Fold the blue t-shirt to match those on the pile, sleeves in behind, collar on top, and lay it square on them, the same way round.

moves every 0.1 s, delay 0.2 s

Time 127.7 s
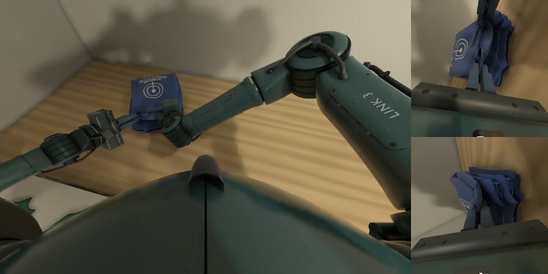C554 R466601355472545585508589456007e546537314 L438600344547536581508589455006e369564241 E500554

L500500499
hold
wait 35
R500499500500500500505 L500498500500500500503e502505498
R500498500500500500509 L500497500500500500510e501504497
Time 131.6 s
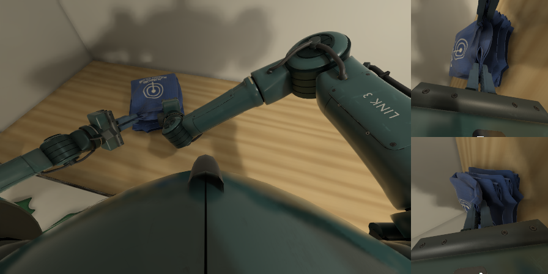C554 R466601355472545585508589456007e546537314 L438600344547536581508589455006e369564241 E500554

R500497500 L500497500
R500497500500500500508 L500498500500500500508
R500497500 L500498500
L500500500e502504498
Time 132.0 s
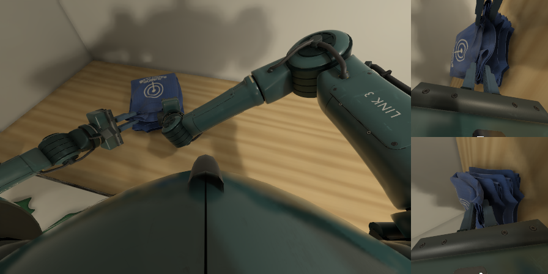C554 R466600355472545585508589456016e546536314 L438599344547536580508589455016e369564240 E500554

Le502504498
L500500500
hold
hold
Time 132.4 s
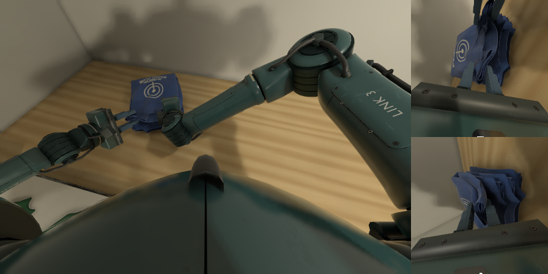C554 R466599355472545585508589456024e546536314 L438598344547536581508589456024e369565240 E500554

R500500498 L499500498
R501499495 L497499496
R503498492 L495498493
R504497490 L495498491e498497488
R504498489 L494498489
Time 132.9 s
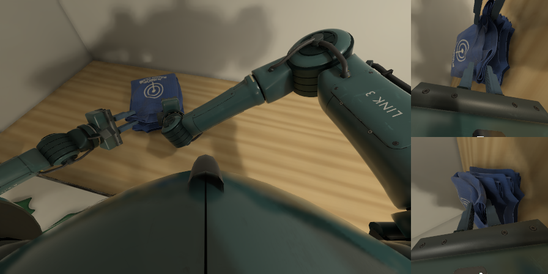C554 R467599354472545585508589456024e546536314 L438598343547536581508589456024e369565239 E500554

R504498488 L494497489
R504497488 L493497489
R504497489 L494497490
R504496489 L494496489
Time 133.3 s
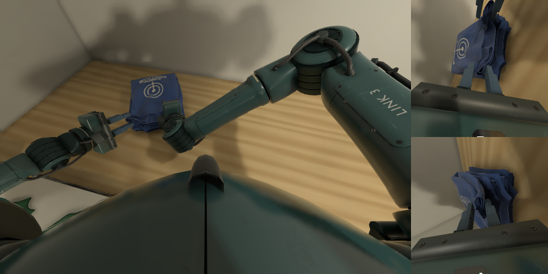C554 R468598349472545585508589456024e548535314 L435597339547536580508589455024e368562234 E500554

R504496488500500500503 L494496489e500495485
R504496487 L493496488
R504495487 L493495488500499500500
R504495487 L493495488
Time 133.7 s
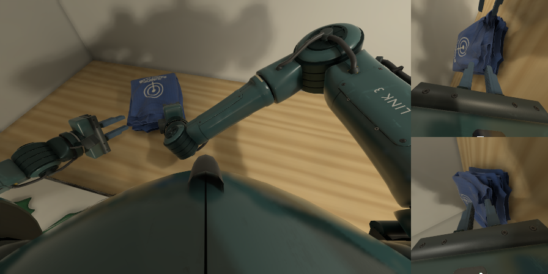C554 R470596344472545585508589456025e549534314 L433595335548536580508589455024e367558229 E500554

R504495487 L493495488
R503497492 L495497493
hold
hold
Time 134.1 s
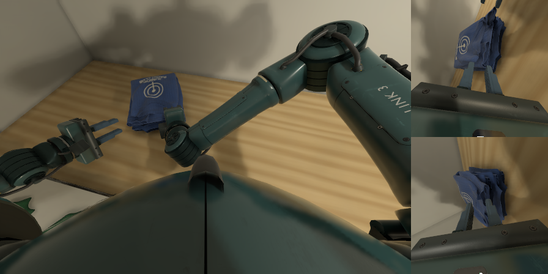C554 R472594339472545585508589456027e549533314 L430593330547536581509589455024e367554223 E500554

L500500500
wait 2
R492501498501500500500
R485501495502500500497
R481502495503500500500
